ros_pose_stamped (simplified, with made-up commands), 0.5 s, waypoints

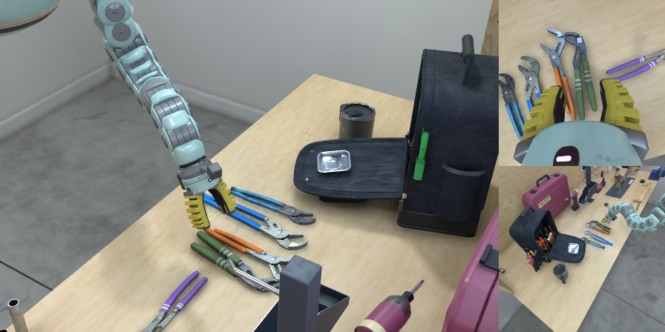R 406 -369 116, 28 -43 -86, -84 -54 0, 51. Camera 241 -1418 989, 18 80 -58, 98 -22 0
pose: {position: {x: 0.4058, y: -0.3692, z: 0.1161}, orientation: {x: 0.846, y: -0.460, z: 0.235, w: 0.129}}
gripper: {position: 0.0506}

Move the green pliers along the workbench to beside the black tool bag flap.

pose: {position: {x: 0.4066, y: -0.3701, z: 0.0739}, orientation: {x: 0.848, y: -0.458, z: 0.235, w: 0.130}}
gripper: {position: 0.0490}
